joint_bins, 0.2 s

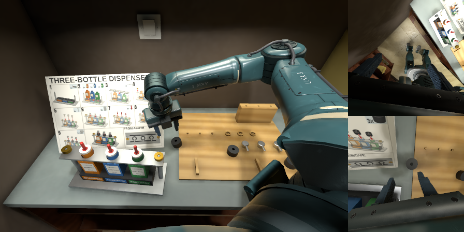R joints 92 52 -104 112 -105 86 -99, 444 -263 125, 11 -21 -97, -34 -93 16, 55. L joints -10 141 48 90 -36 110 -142, 331 253 542, 0 0 -100, 0 -100 0, 110. Torso joints 463. Base. Head -35 41. Camera 98 -48 548, 61 -43 -66, -58 -82 0

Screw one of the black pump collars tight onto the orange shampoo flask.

120 140 119 127 105 104 78 127 128 128 128 128 128 128 128 255 128 128 128 128 128 128
